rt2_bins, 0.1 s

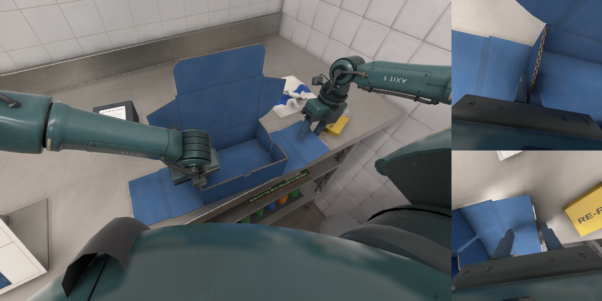R 405 -454 30, 0 17 -99, -3 -99 -17, 55. L 412 -78 18, 34 -1 -94, -2 -100 0, 2. Base. Head -24 51. Camera 97 -31 509, 57 -26 -78, -41 -91 0

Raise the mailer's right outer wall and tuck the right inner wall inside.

0 128 130 128 128 128 128 128 128 128 128 128 128 128 255 128 128 128 128 128
